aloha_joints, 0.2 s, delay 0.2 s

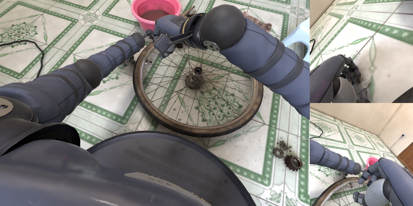R joints 67 10 -68 110 45 -69 43, 449 161 342, 6 26 -96, 62 75 24, 9, tips 15 29 125, 15 64 125, 6 44 74, -10 40 66, -21 39 60. L joints 46 22 -43 36 6 -68 92, 639 420 -4, 0 1 -100, -29 -96 -1, 17, tips 17 -24 107, 18 -69 107, 6 -44 74, -10 -40 66, -22 -39 60. Torso joints 9. Camera 109 26 701, 43 19 -88, 40 -92 0
[0.800, 0.376, -0.756, 0.631, 0.105, -1.186, 1.606, 0.18, 0.017, -0.024, 0.107, 0.018, -0.069, 0.107, 0.006, -0.044, 0.074, -0.010, -0.040, 0.066, -0.022, -0.039, 0.060, 1.169, 0.181, -1.195, 1.919, 0.784, -1.208, 0.742, 0.10, 0.015, 0.029, 0.125, 0.015, 0.064, 0.125, 0.006, 0.044, 0.074, -0.010, 0.040, 0.066, -0.021, 0.039, 0.060, 0.009]

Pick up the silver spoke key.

[0.800, 0.375, -0.756, 0.628, 0.105, -1.184, 1.605, 0.13, 0.017, -0.027, 0.106, 0.018, -0.064, 0.107, 0.006, -0.044, 0.072, -0.010, -0.040, 0.064, -0.021, -0.039, 0.058, 1.169, 0.181, -1.195, 1.919, 0.785, -1.208, 0.742, 0.10, 0.015, 0.030, 0.125, 0.015, 0.065, 0.126, 0.006, 0.044, 0.074, -0.010, 0.040, 0.066, -0.021, 0.039, 0.060, 0.009]
